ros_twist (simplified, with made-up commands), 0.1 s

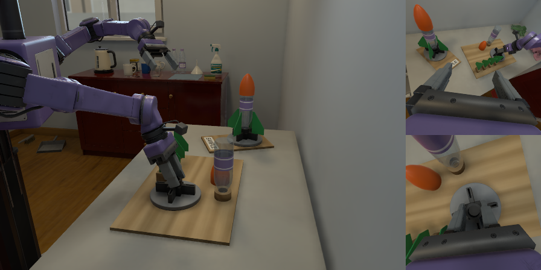R 504 -344 66, 36 -18 -91, -44 -90 0, 35. L 513 83 311, 41 -68 -60, -81 -58 10, 94. Base. Camera 437 -1102 486, 17 92 -36, 98 -18 0

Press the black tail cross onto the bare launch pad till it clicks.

right_twist: {linear: {x: 0.000, y: 0.000, z: 0.023}, angular: {x: 0.00, y: 0.00, z: 0.00}}
right_gripper: {position: 0.025}
left_twist: {linear: {x: 0.000, y: 0.000, z: 0.000}, angular: {x: 0.00, y: 0.00, z: 0.00}}
left_gripper: {position: 0.094}
cmd_vel: {linear: {x: 0.000, y: 0.000}, angular: {z: 0.00}}
